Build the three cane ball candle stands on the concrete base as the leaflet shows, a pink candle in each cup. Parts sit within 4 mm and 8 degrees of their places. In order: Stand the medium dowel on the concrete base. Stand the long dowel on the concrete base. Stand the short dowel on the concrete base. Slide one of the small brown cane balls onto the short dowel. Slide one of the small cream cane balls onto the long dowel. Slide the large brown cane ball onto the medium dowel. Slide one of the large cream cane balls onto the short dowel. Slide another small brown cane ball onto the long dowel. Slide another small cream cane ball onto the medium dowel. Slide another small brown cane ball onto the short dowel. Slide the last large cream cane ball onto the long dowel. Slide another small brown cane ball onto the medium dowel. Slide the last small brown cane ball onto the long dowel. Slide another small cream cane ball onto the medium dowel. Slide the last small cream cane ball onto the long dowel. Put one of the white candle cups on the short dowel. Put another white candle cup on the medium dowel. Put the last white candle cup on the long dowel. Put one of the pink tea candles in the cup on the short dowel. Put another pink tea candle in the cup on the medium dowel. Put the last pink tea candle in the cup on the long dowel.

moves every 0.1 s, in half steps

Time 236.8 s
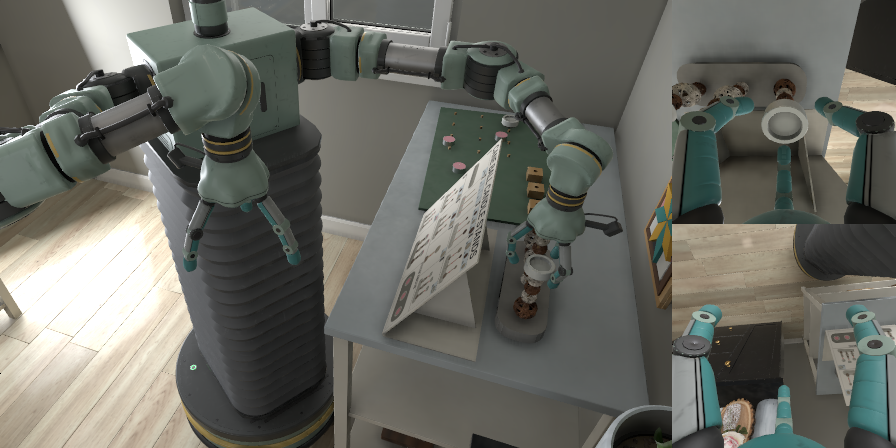C540 R466622384500600500581500558142t500418647i571541647m429541647e402582365 L597670421500600500516500401077t500547646i541477646m460477647e573601488

L506440511
L518442529
L529454543
L530468545
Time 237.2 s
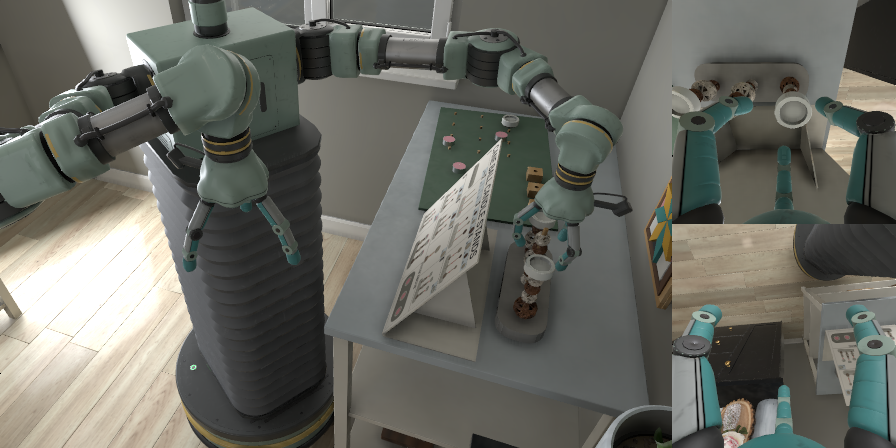C540 R466622384500600500581500558142t500418647i571541647m429541647e402582365 L599660425500600500516500401079t500548646i541476646m459476647e574596491

L523480535
L511488521
L503492510
hold
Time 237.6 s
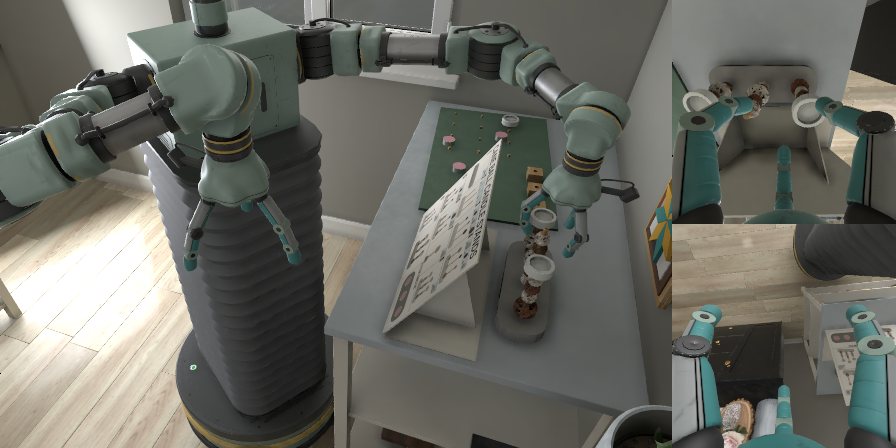C540 R466622385500600500581500558142t500418647i571541647m429541647e402582365 L603657429500600500516500401079t500548646i541476646m459476647e575595494

hold
hold
hold
B497506506
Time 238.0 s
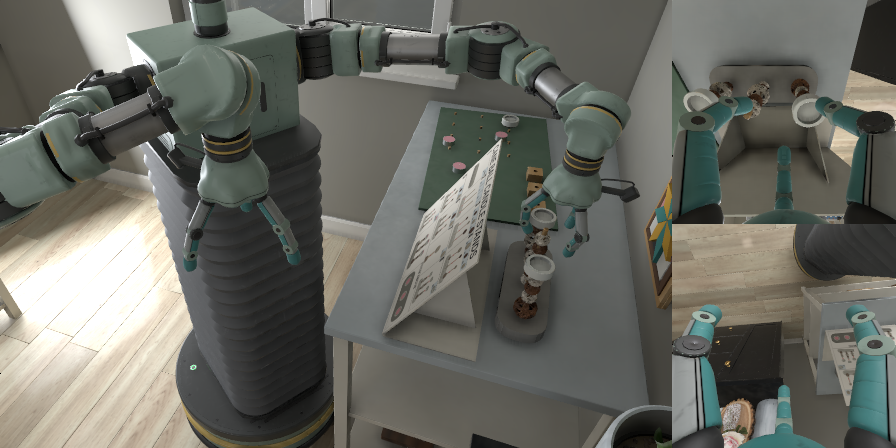C540 R466622384500600500581500558142t500418647i571541647m429541647e402582365 L603657429500600500516500401079t500548646i541476646m459476647e575595494

B491517518
B484528530
B478538541
B473547551
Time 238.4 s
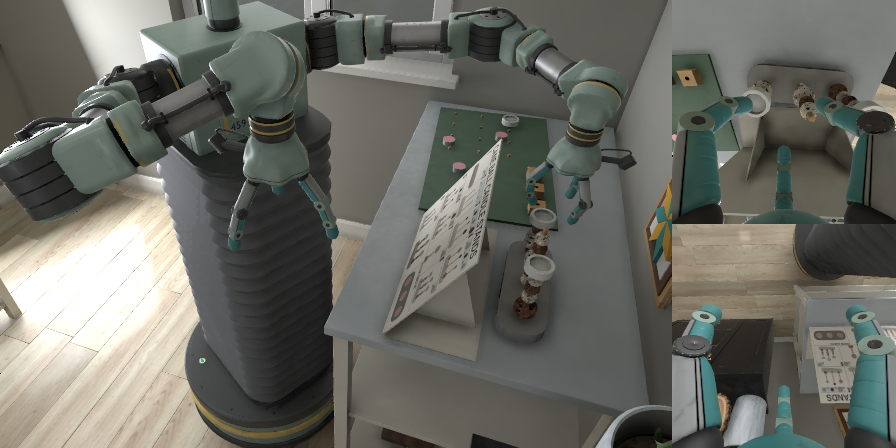C540 R482622401500600501575500566142t500418647i571541647m429541647e417582374 L614657458500600501526501403079t500548646i541476646m459476647e579595517

B469553557
B468556560
B468555560
B469553558
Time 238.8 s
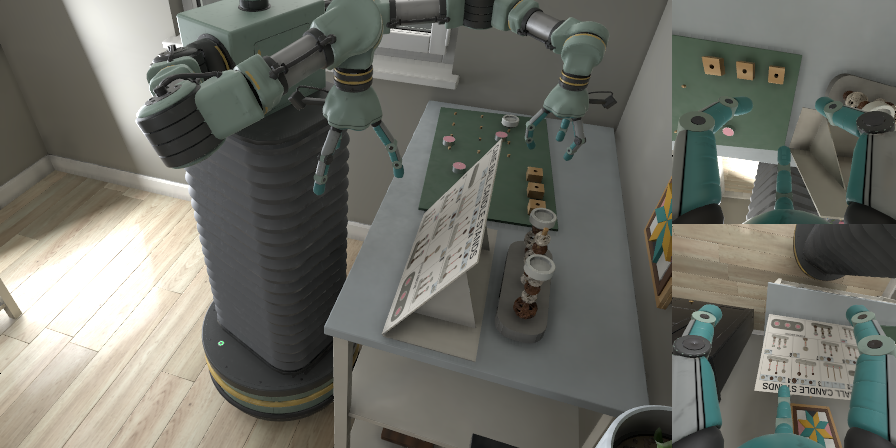C540 R508622436499600500563500578142t500418647i571541647m429541647e447582396 L628658515500600500542500409079t500548646i541476646m459476647e583594565

B472548553
B476540544
B482530533
B489520521
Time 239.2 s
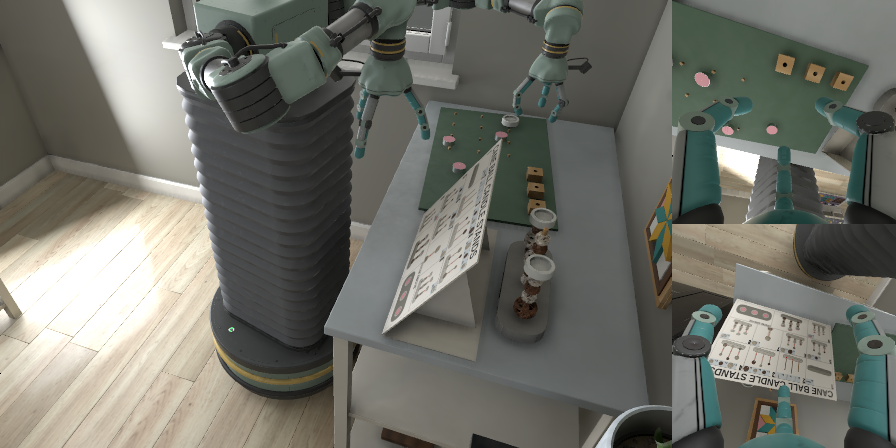C540 R521621462500600499553501585142t500418647i571541647m429541647e467582417 L631657555500600500552500415079t500548646i541476646m459476647e580594601

B496510510
B500511510
B501522519
B500535529
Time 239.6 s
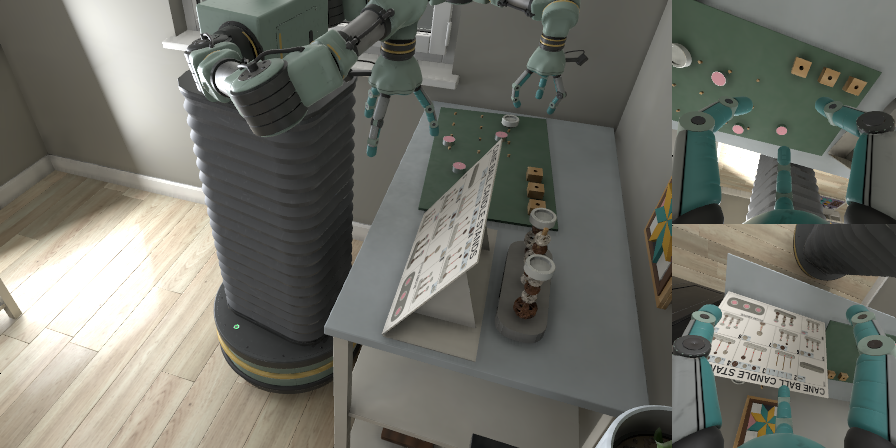C540 R528623466500600501550499587142t500418647i571541647m429541647e475582424 L633656565501600502556501417079t500548646i541476646m459476647e581595612

B499543535
B499544535
B499536529
B500521517
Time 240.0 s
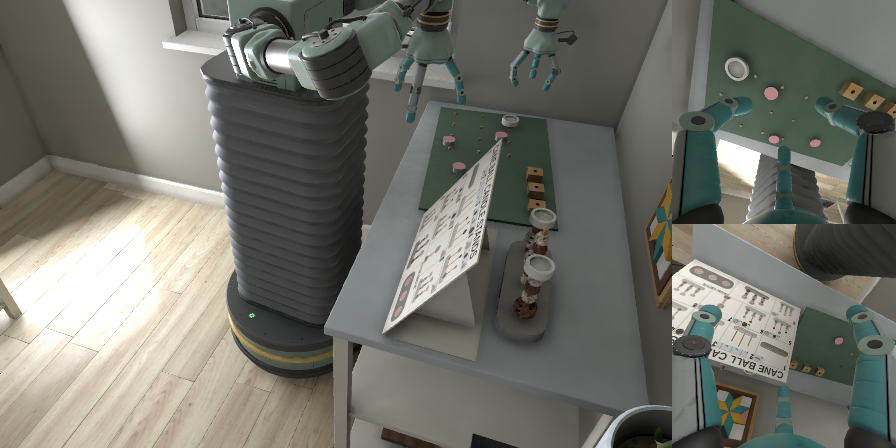C540 R545621495499600499541502591142t500418647i571541647m429541647e497582442 L641659602500600499564499423079t500548646i541476646m459476647e582595640

hold
hold
hold
hold
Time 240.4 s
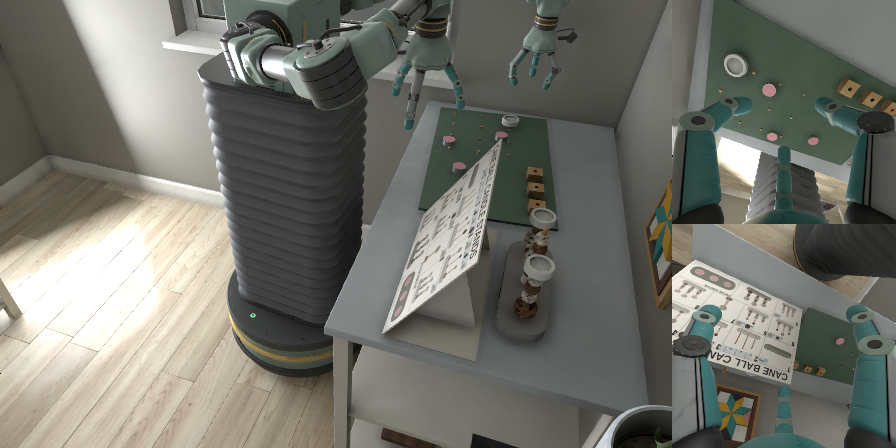C540 R543622489500600501541499591142t500418647i571541647m429541647e497582442 L639656597501600501563501423079t500548646i541476646m459476647e583594641

hold
hold
hold
hold
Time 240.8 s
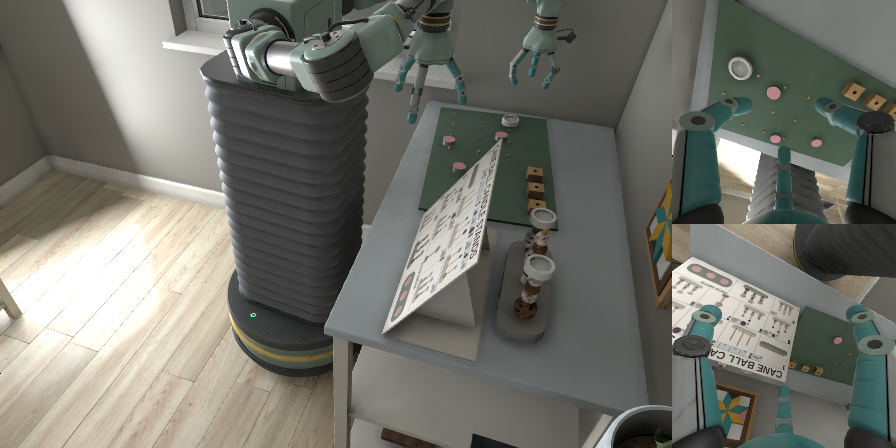C540 R545622494499600500541501591142t500418647i571541647m429541647e498582443 L640658601500600500564500423079t500548646i541476646m459476647e583595642

hold
hold
hold
hold
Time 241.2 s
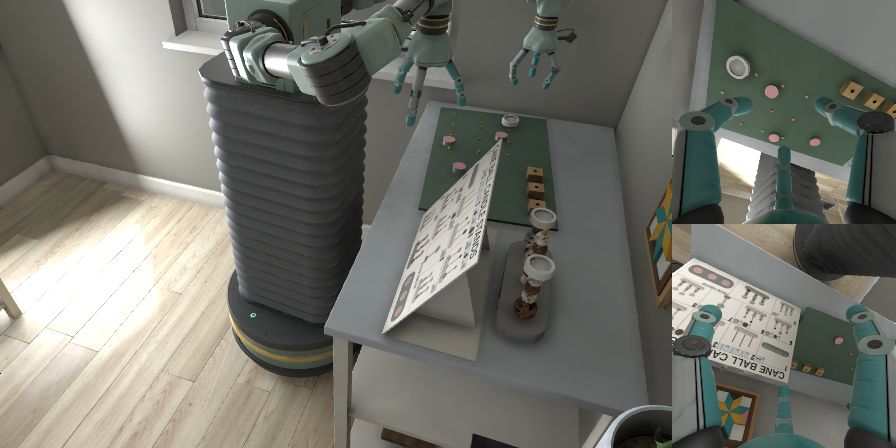C540 R544622492500600500541500591142t500418647i571541647m429541647e498582443 L640657599500600500564500423079t500548646i541476646m459476647e583595642

L499510512
L499524522
L502552544
R496498498 L503574562
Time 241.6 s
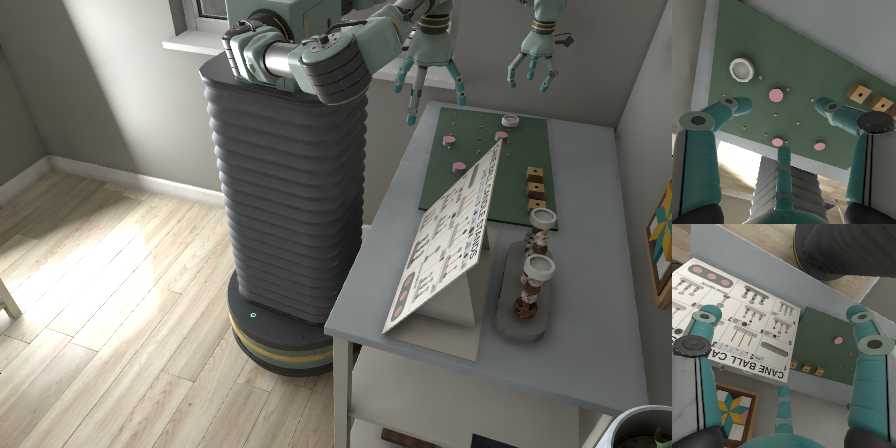C540 R544622492500600500541500591142t500418647i571541647m429541647e498582443 L640663604500600500564500423079t500548646i541476646m459476647e582597644

L506594578
L508600588
L508604590
L506602588
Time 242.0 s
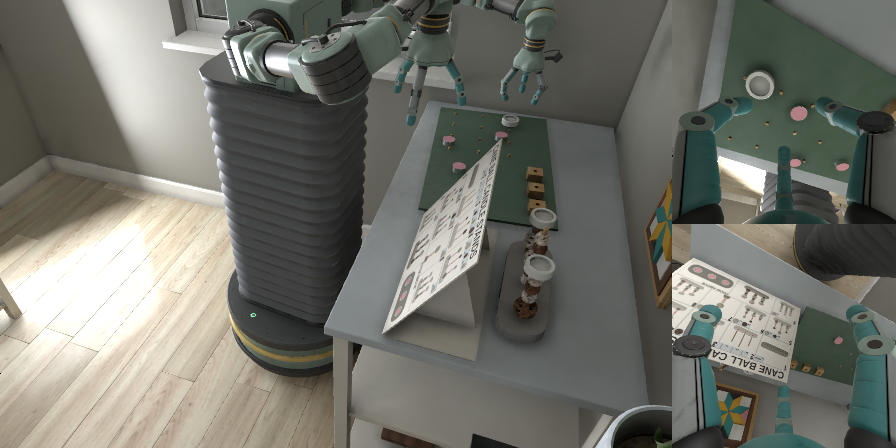C540 R544622492500600500541500591142t500418647i571541647m429541647e498582443 L642679617500600500564500423079t500548646i541476646m459476647e580606650

L505598576
L503588562
L502568538
L499546520
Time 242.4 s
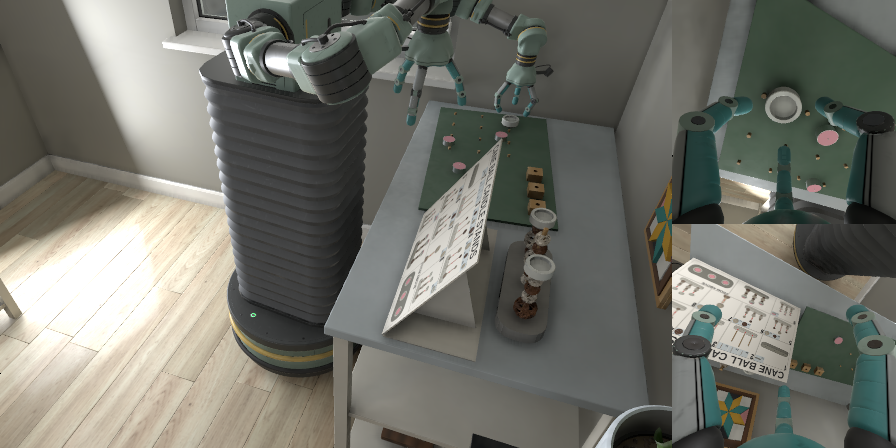C540 R544622492500600500541500591142t500418647i571541647m429541647e498582443 L643696629500600500564500423079t500548646i541476646m459476647e579615652

L498524506
hold
hold
hold
L496518498t500496500i496502500m504502500
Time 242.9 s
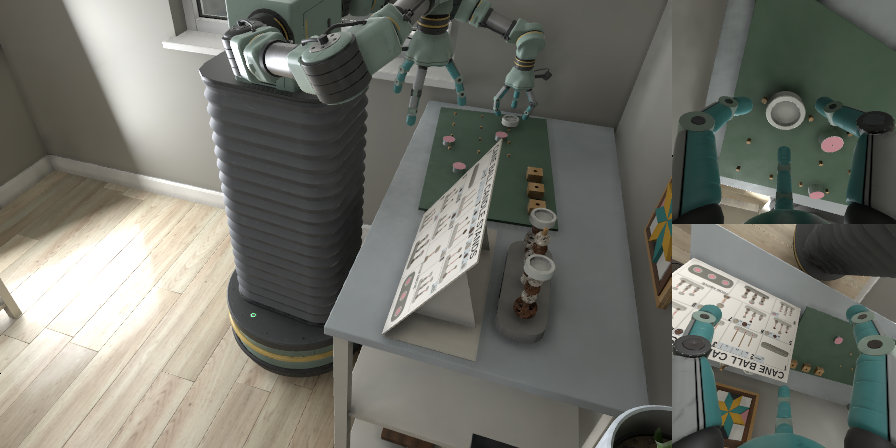C540 R544622492500600500541500591142t500418647i571541647m429541647e498582443 L643699630500600500564500423079t500548646i541476646m459476647e579617651

L498540496t500495500
L496550496i496502500m504502500
L496540498t500495500i496502500m504502500
L496522498t500495500i496503500m504502500
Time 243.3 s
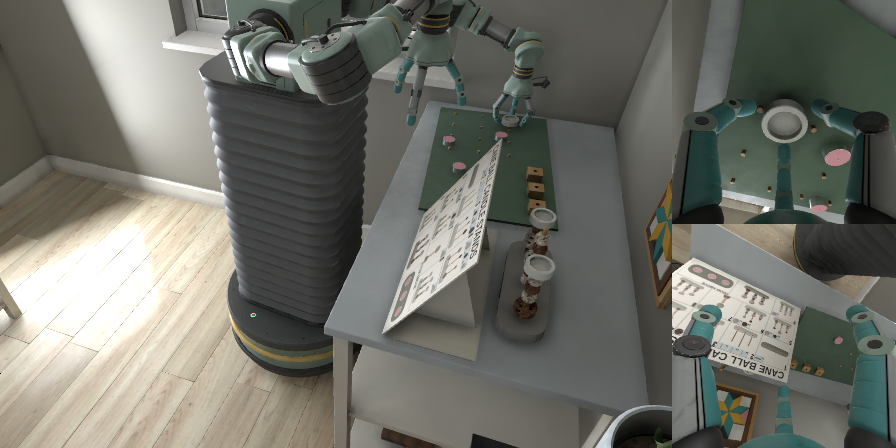C540 R544622492500600500541500591142t500418647i571541647m429541647e498582443 L643706629500600500564500423070t500543646i537478646m463478647e579622648

Li496503500m504502500
Lt500496500i496503500m504503500
Lt500496500i496502500m504503500
Lt500496500i496502500m504503500
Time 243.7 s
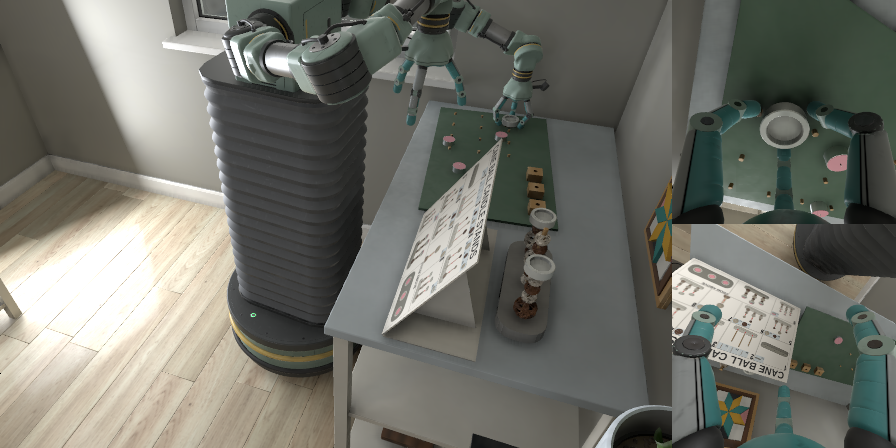C540 R544622492500600500541500591142t500418647i571541647m429541647e498582443 L644707630500600500564500423059t500537646i533481646m467481647e579623647

Lt500496500i496502500m505502500
Lt500496500i496502500m505502500
Lt500496500i496502500m505502500
L496492498t500496500i495502500m504503500
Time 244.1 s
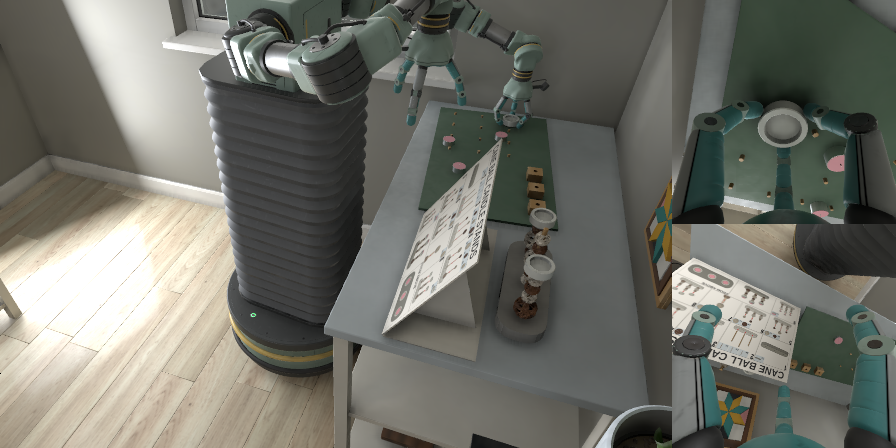C540 R544622492500600500541500591142t500418647i571541647m429541647e498582443 L644707630500600500564500423051t500533646i531483647m472483647e579623647

L496486498t500501500m500501500
L496476498t500497499i494503498m505504498
L496462500t500492498i490506497m511506496
L494436498t500487496i486508494m516508494
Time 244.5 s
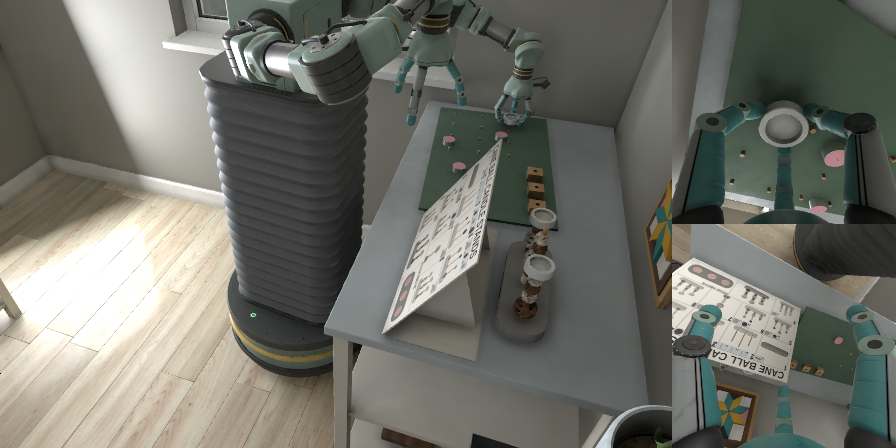C540 R544622492500600500541500591142t500418647i571541647m429541647e498582443 L644705629500600500564500423050t500533646i530483647m472484647e579621648

L494410498i487507495
L490388494
L488376491t500489497m514509495
L483372485i487508496
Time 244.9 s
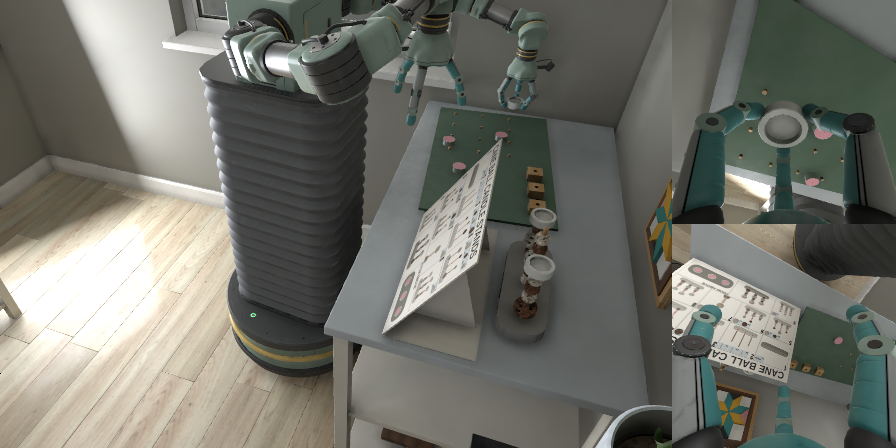C540 R544622492500600500541500591142t500418647i571541647m429541647e498582443 L643688629500600500564500423048t500532646i529483646m473484646e578611654

L481370483
L477372479
L475374475
L471376473
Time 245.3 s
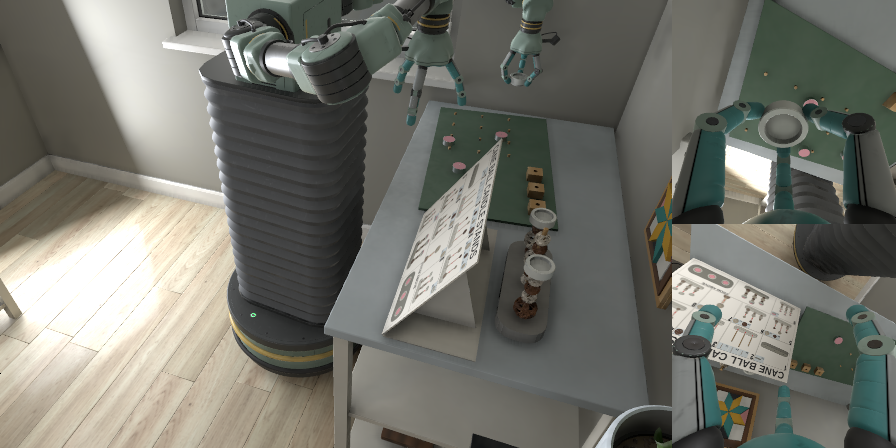C540 R544622492500600500541500591142t500418647i571541647m429541647e498582443 L640669626501600500564500423048t500532646i529484646m473484646e577600658

L469378473
L469390477
L471408481
L477432485
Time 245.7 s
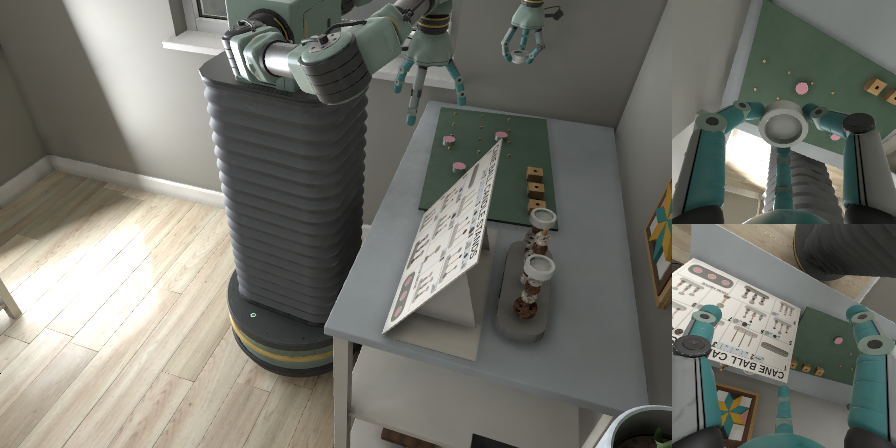C540 R544622492500600500541500591142t500418647i571541647m429541647e498582443 L635647621501600500564500423048t500532646i529484646m473484646e575590659

L484454489
L490474494
hold
hold
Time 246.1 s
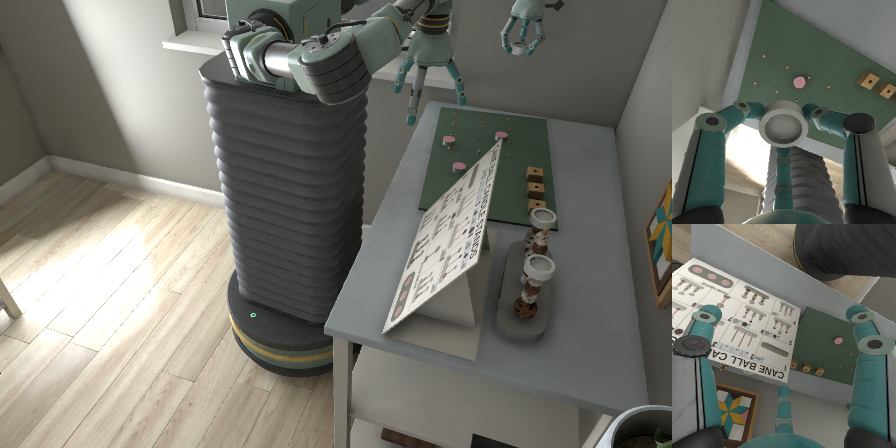C540 R544622492500600500541500591142t500418647i571541647m429541647e498582443 L634642620500600500564500423048t500532646i529484646m473484646e574587659

Lm513509495
hold
B500499499
B501491494
B501477486
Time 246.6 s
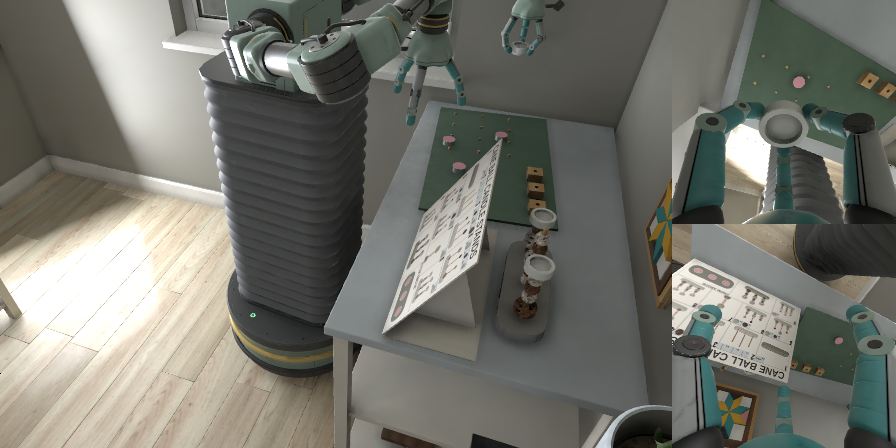C540 R544622492499600500542501591142t500418647i571541647m429541647e497582442 L634642619500600500563500423048t500532646i529484646m473484646e575587657

L494494492500500500500 B502461478
B502450471
B502446468
B501449469
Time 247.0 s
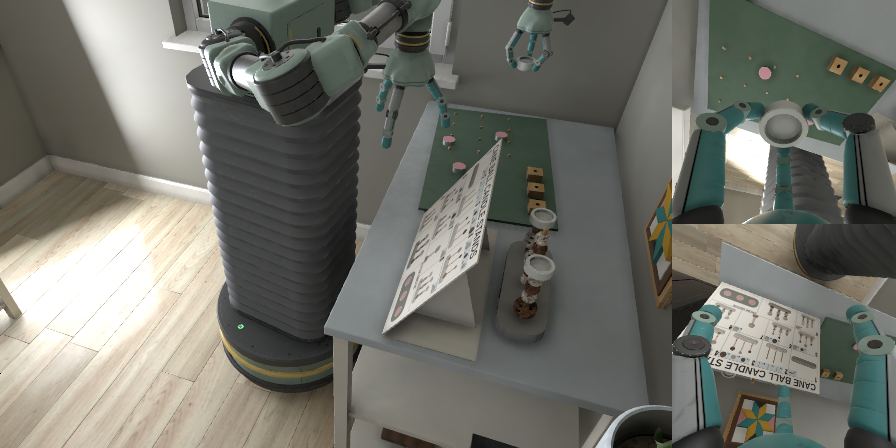C540 R529622466500600500549500587142t500418647i571541647m429541647e478582421 L629641586500600500557500418048t500532646i529484646m473484646e574587631

B502458475
L503504520 B501473484
B501488492
B504491491
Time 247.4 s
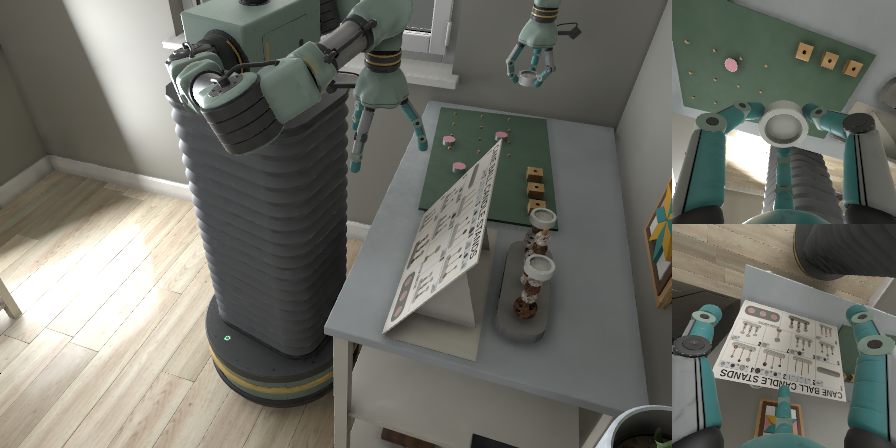C540 R518622451500600501553499585142t500418647i571541647m429541647e468582410 L624641565500600500553500415048t500532646i529484646m473484646e572587614

B509483480
B514469466
B519457454
B523447446
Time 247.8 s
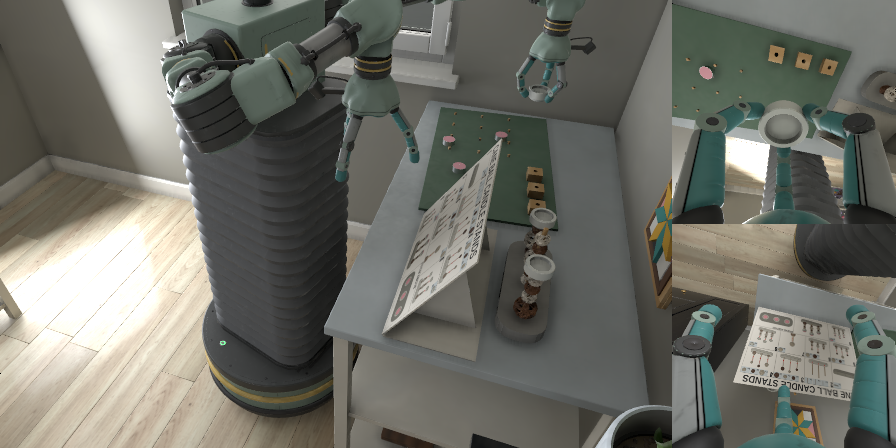C540 R513621441499600499559502581142t500418647i571541647m429541647e452582396 L626643548499600499547499412048t500532646i529484646m473484646e576587589

B525442440
Lt500489496m512510495 B525440438
B524442438
B523446442
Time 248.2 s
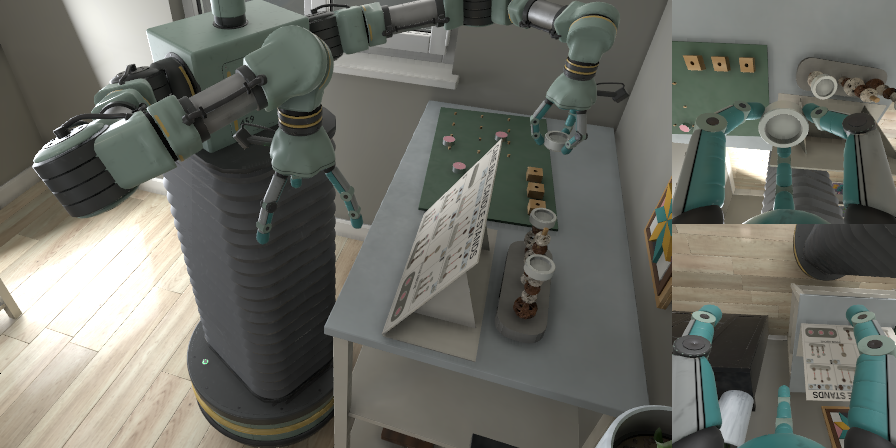C540 R484622398500600501573500568142t500418647i571541647m429541647e423582372 L616642481500600500529500404048t500532646i529484646m473485646e577587541

B520452449
B517460458
B513472470
B508485483
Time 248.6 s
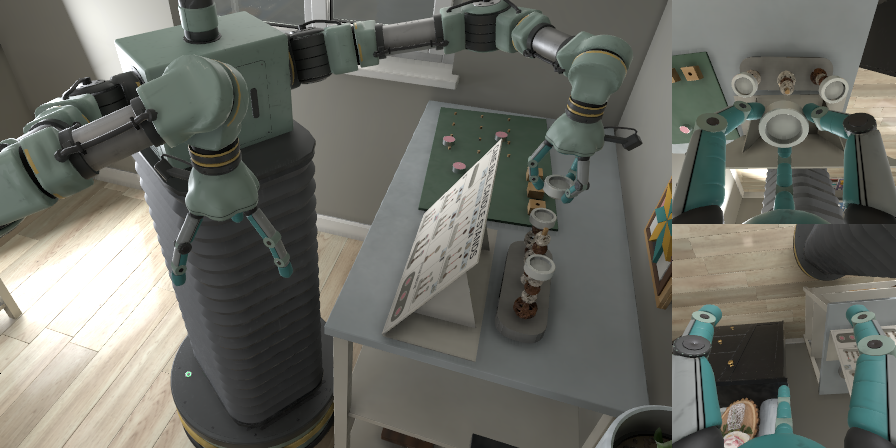C540 R462622376500600501581499558142t500418647i571541647m429541647e398582359 L603641442500600501516501401048t500532646i529484646m473485646e573587507

hold
hold
hold
hold
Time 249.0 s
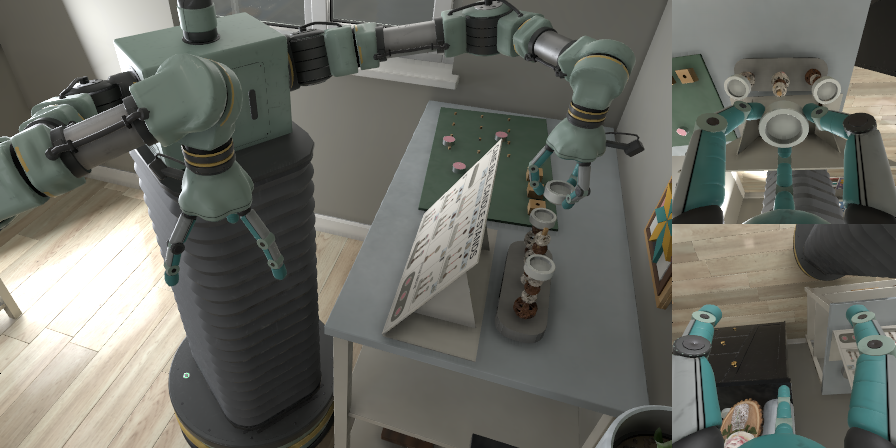C540 R462621378500600500582501558142t500418647i571541647m429541647e397582358 L604642442500600500516500401048t500532646i529484646m473485646e573587505

Li489508496m513508495
hold
hold
hold
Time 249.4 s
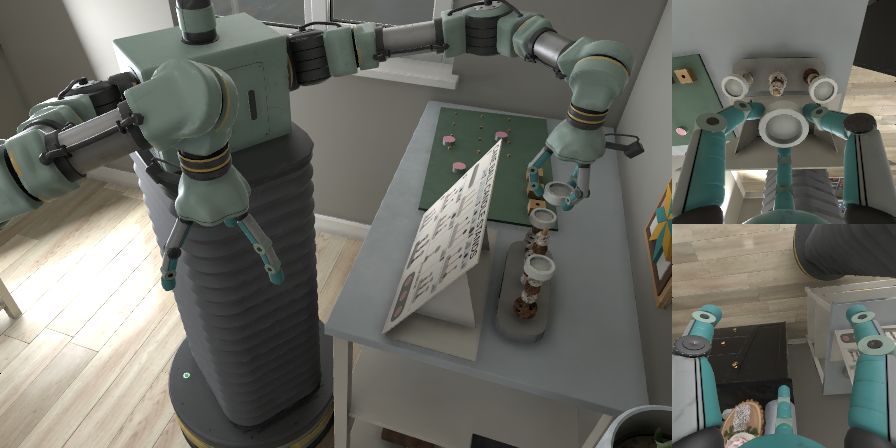C540 R461622375500600500582500557142t500418647i571541647m429541647e396582358 L603642439500600500515500401048t500532646i529484646m473485646e573587504

hold
hold
hold
hold
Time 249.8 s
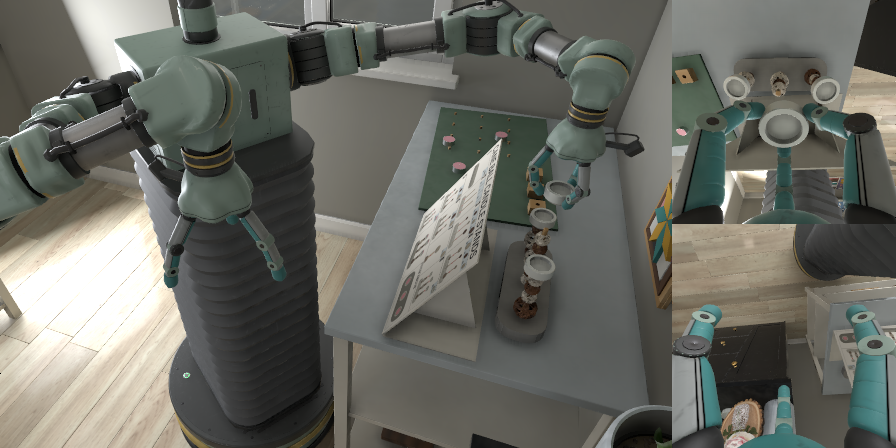C540 R462622377500600500582500557142t500418647i571541647m429541647e397582358 L604642441500600500515500401048t500532646i529484646m473485646e573587504

L498508505
L502524512
L505550518
L504572516
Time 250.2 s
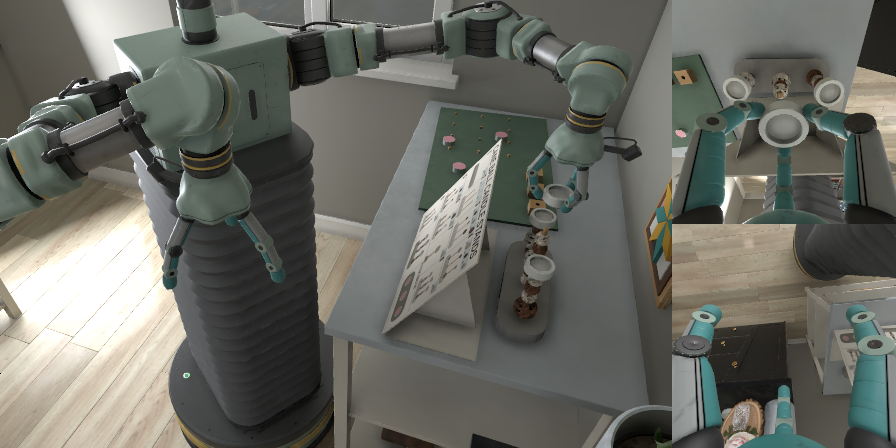C540 R461622376500600500582500557142t500418647i571541647m429541647e397582358 L604646442500600500515500401048t500532646i529484646m473485646e573589506

L501578511
L498572505
L496552502
L496532500
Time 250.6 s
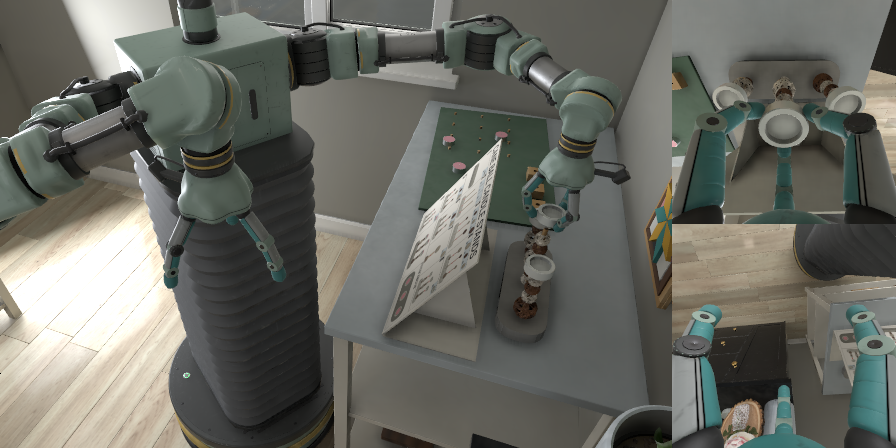C540 R462622376500600500582500557142t500418647i571541647m429541647e397582358 L605659443500600500515500401048t500532646i529484646m473485646e574596507

L496514502499500498500
hold
hold
hold
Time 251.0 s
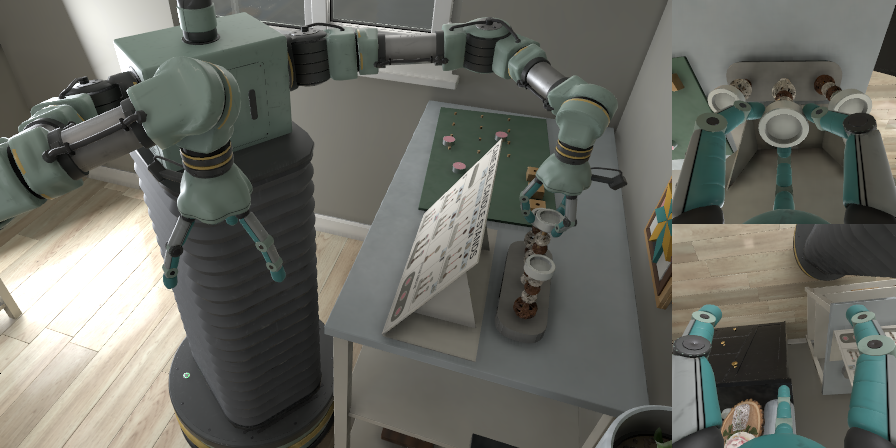C540 R462622376500600500582500557142t500418647i571541647m429541647e397582358 L605661443500600500515500401048t500532646i529484646m473485646e574597507

hold
L497502499
L497508499
L497512499
L497512499
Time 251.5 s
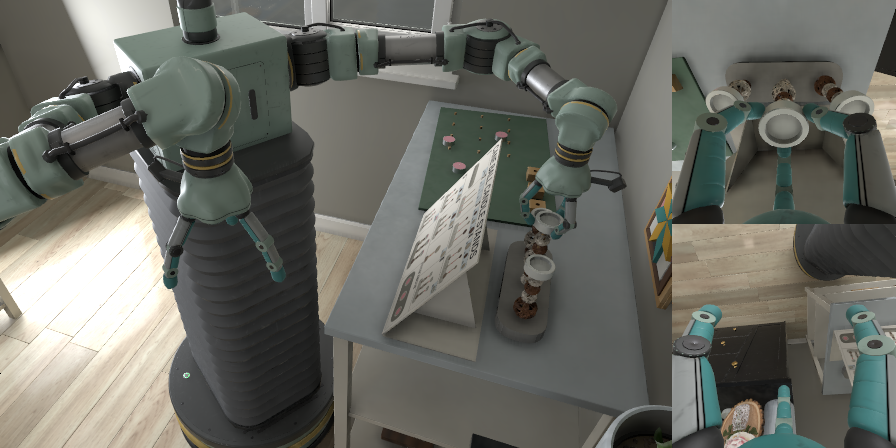C540 R462622376500600500582500557142t500418647i571541647m429541647e397582358 L605663443500600500515500401048t500532646i529484646m473485646e574598507

L498510501
L498508501
L496504502
hold
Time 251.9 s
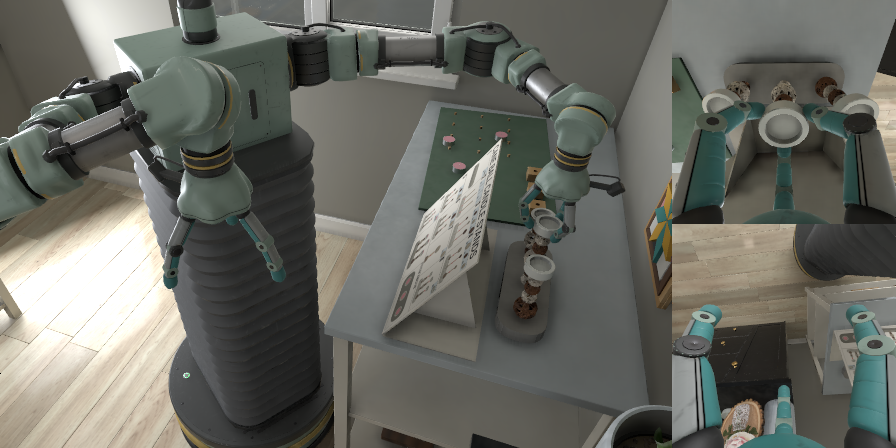C540 R462622376500600500582500557142t500418647i571541647m429541647e397582358 L605665443500600500515500401048t500532646i529484646m473485646e574599507

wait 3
Lt500493498i494505498m507505498
L497494499t500499500i499501500m501501500
Lt500501500i501499500m499499500
Lt500503500i502499500m498499500
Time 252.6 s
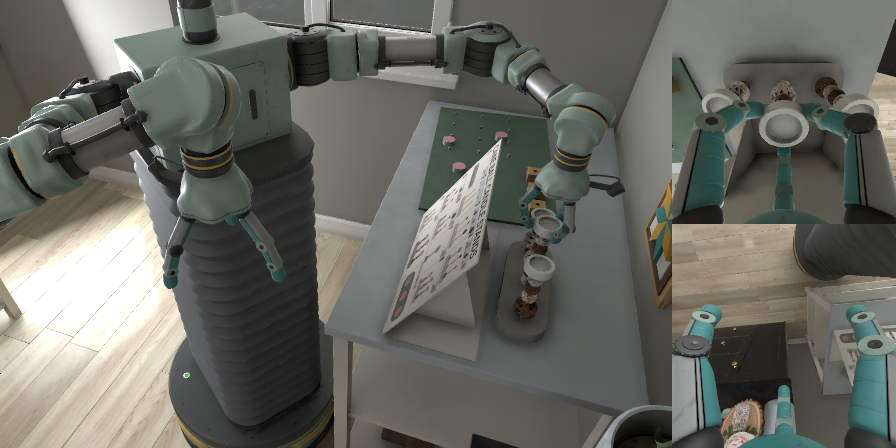C540 R462622376500600500582500557142t500418647i571541647m429541647e397582358 L605665443500600500515500401051t500534647i531483647m472484647e575599507

L496496502t500503500i503498500m497498500
L496496502t500505500i505497500m494497500
Li503498500
L496492502i502498500m496498500
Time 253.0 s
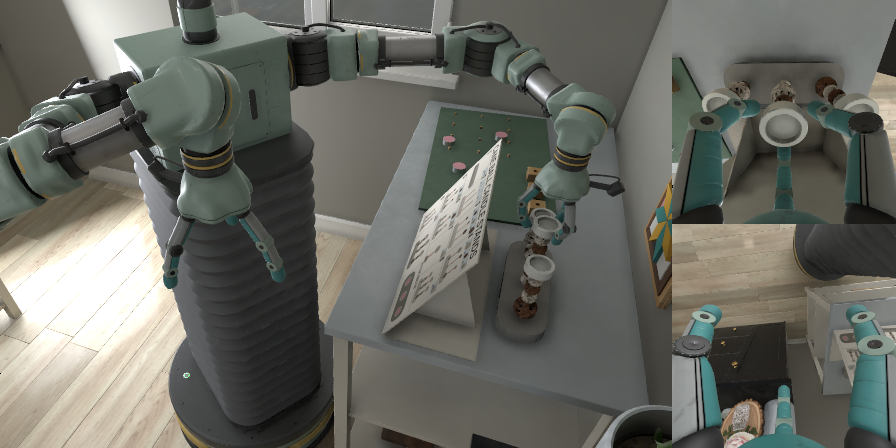C540 R462622376500600500582500557142t500418647i571541647m429541647e397582358 L605665443500600500515500401062t500539647i534481647m466481647e575599507

L496480502
L496466502t500501500
L500448504
L505438513
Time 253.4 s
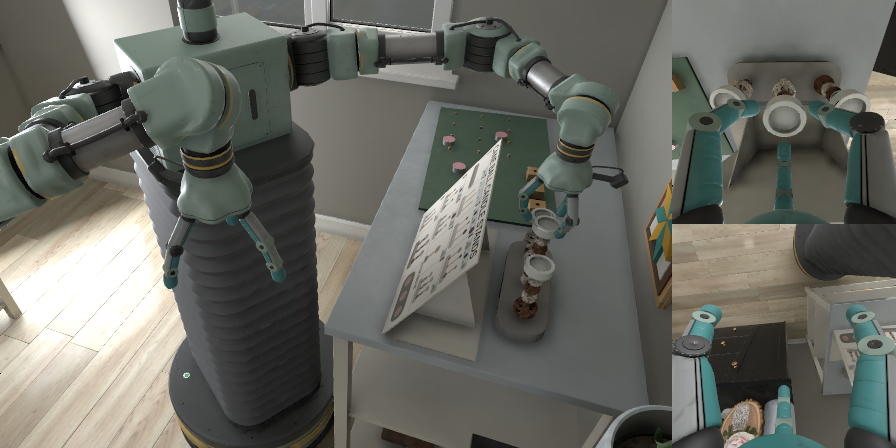C540 R462622376500600500582500557142t500418647i571541647m429541647e397582358 L605659443500600500515500401063t500540647i535480647m465480647e574597507

L522444541
L535462570
L542486600
L542504616
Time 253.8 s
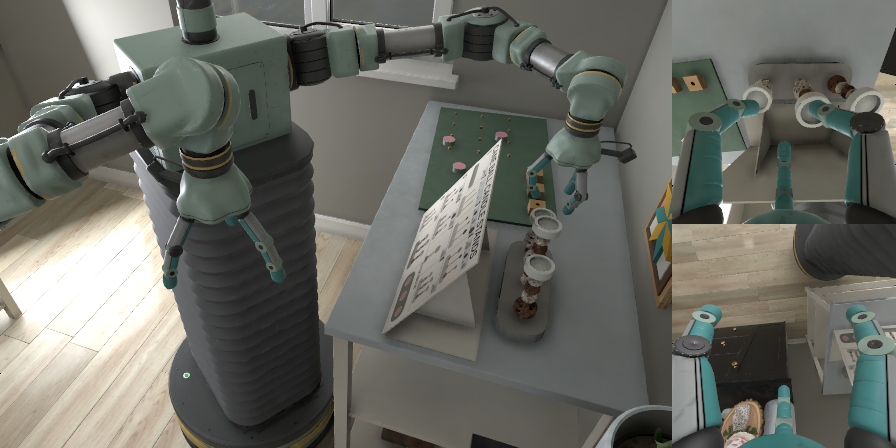C540 R462622376500600500582500557142t500418647i571541647m429541647e397582358 L611653455500600500515499401063t500540647i535480647m465480647e574594514

L536518626
L528526628
L516530627
L509532627
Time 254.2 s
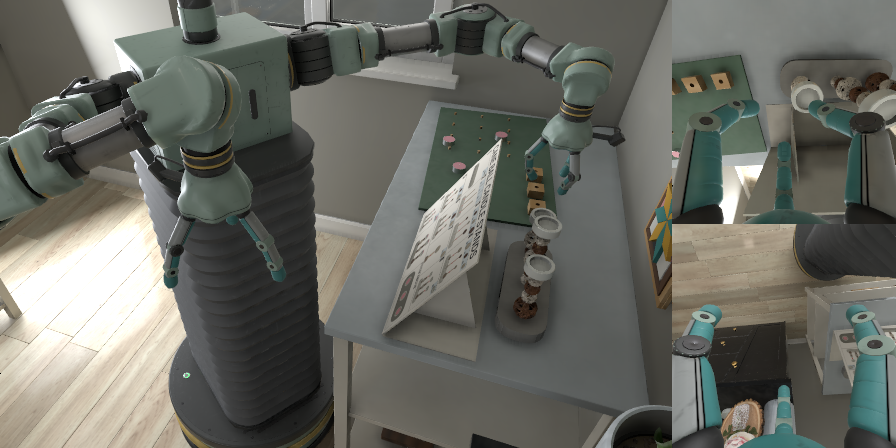C540 R462622376500600500582500557142t500418647i571541647m429541647e397582358 L617658477500600500515500401063t500540647i535480647m465480647e572597531

L500534627
L494538628
L487540627
L480540627
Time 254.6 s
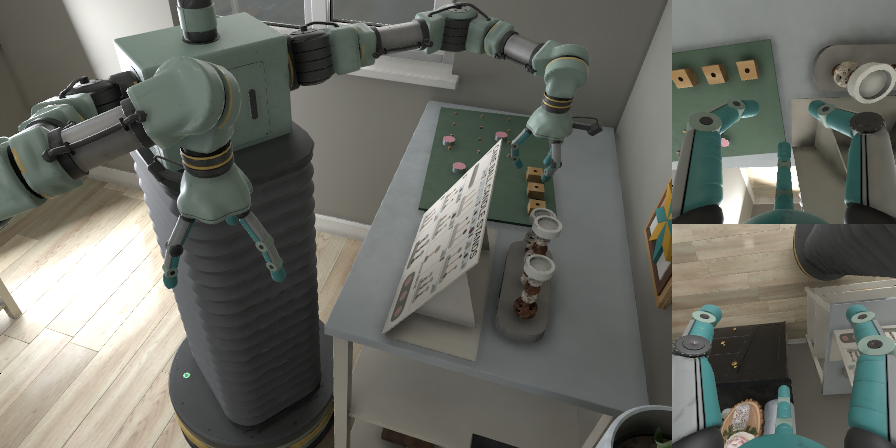C540 R462622376500600500582500557142t500418647i571541647m429541647e397582358 L616665497500600500515499401063t500540647i535480647m465480647e566602548

L474540625
L469540623
L462542620
L458542620e438528579
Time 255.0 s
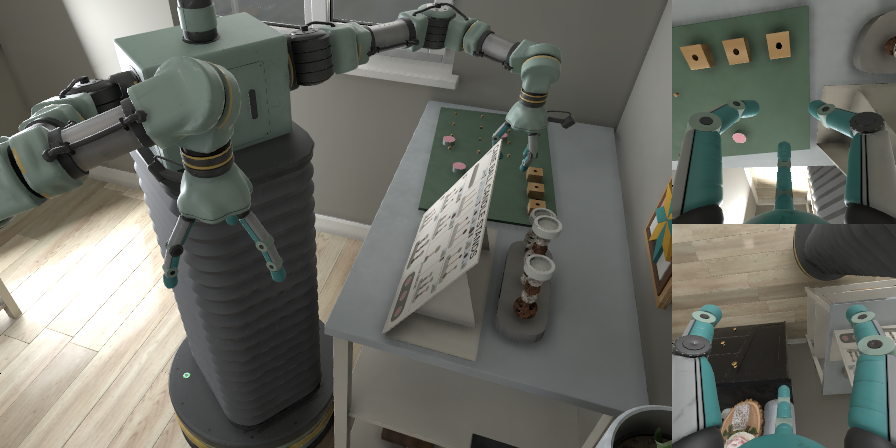C540 R462622376500600500582500557142t500418647i571541647m429541647e397582358 L611673521500600500515500401063t500540647i535480647m465480647e557607563

L452544619e432530577
L449544616e431532571
L442546613e430528565
L441548609e427522562
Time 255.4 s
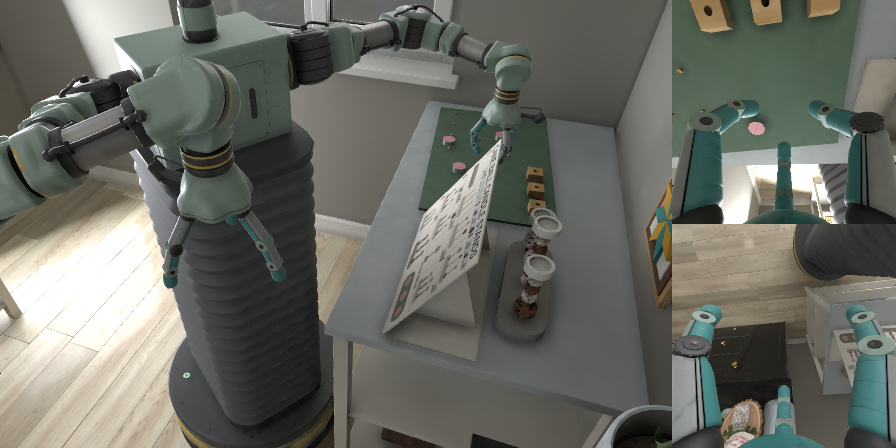C540 R462622376500600500582500557142t500418647i571541647m429541647e397582358 L602682541500600500515500401063t500540647i535480647m465480647e544612577

L437552607e425520559
L434556601e425524551
L440554587e431526541
L450554568
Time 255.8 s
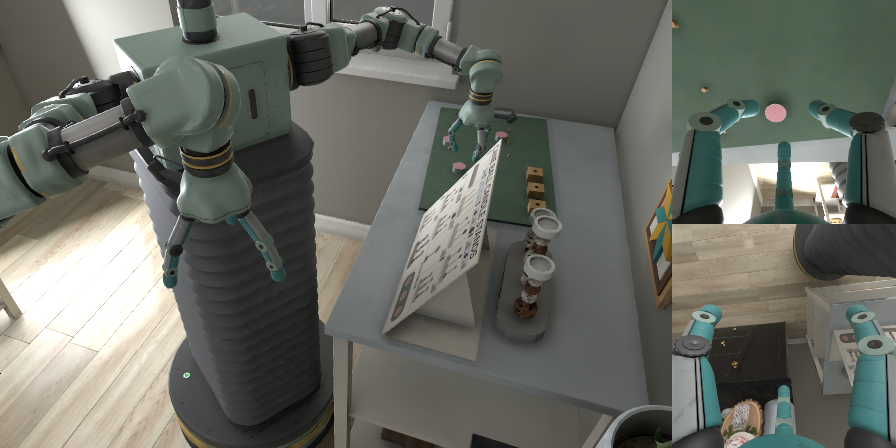C540 R462622376500600500582500557142t500418647i571541647m429541647e397582358 L592692558500600500515500401063t500540647i535480647m465480647e530616586

L466548543
L480536522
L491520509
hold
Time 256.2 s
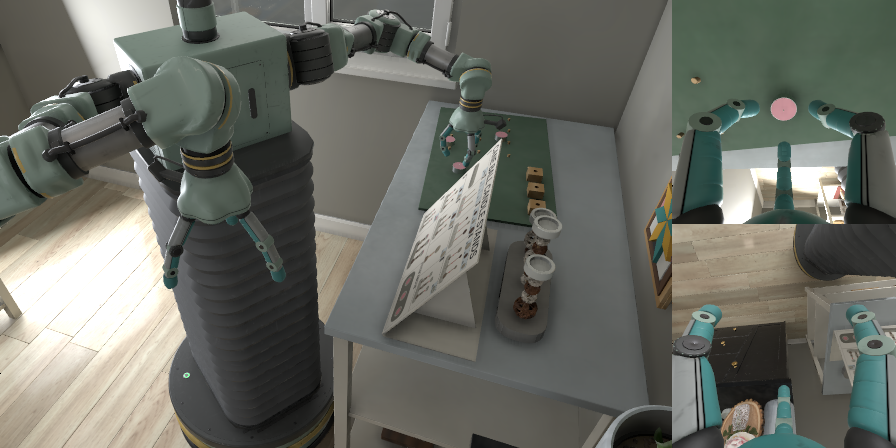C540 R462622376500600500582500557142t500418647i571541647m429541647e397582358 L589698562500600500515500401063t500540647i535480647m465480647e526619588

L496500502
hold
hold
L498520501t500495500i496502500m505502500
L500540500
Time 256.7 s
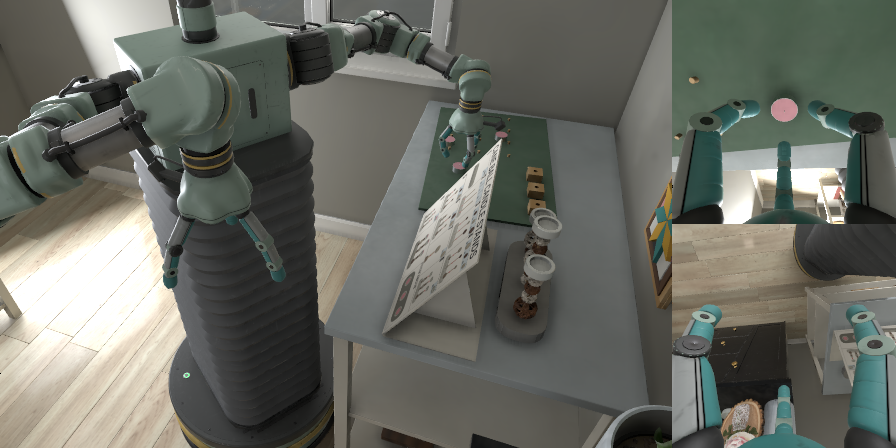C540 R461622376500600500582500557142t500418647i571541647m429541647e397582358 L588700562500600500516500401060t500538647i533481647m467481647e526619588

L499550498t500495500i496502500m505503500e509530488
L499540498t500495500i496502500m505503500
L497522499t500495500i496502500m505503500
Lt500495500i496502500m505503500
